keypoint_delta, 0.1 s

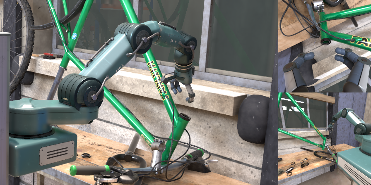R 175 306 1635, 9 89 44, -54 -33 77, 45, tips 0 -30 108, 10 29 109, -10 29 109. Camera 604, 1 18 98, 100 -6 0

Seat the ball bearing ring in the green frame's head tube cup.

done
